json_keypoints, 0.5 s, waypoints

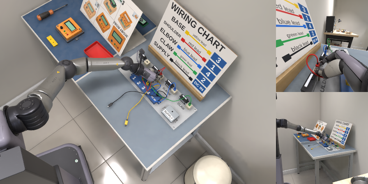R 175 -764 49, 10 -73 -67, -97 -23 11, 1, tips 15 30 104, 13 50 106, 6 38 53, -9 36 47. Base. Camera -394 -377 1286, 38 -18 -91, -38 -93 2
{"arm": {"points": [162.6, -676.0, 129.8, 185.1, -761.8, 48.3, 165.0, -766.6, 50.5], "thumb": [15.1, 30.4, 103.8], "index": [13.3, 49.5, 105.7], "middle": [5.6, 38.0, 52.6], "ring": [-8.6, 35.8, 47.1]}, "base": [0.0, 0.0, 0.000]}

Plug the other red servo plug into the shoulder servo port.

{"arm": {"points": [172.7, -675.3, 117.6, 188.9, -762.1, 35.7, 169.8, -766.8, 39.3], "thumb": [15.1, 52.1, 94.3], "index": [18.0, 24.8, 94.4], "middle": [5.6, 38.3, 52.7], "ring": [-8.6, 35.9, 47.7]}, "base": [0.1, 0.0, 0.000]}
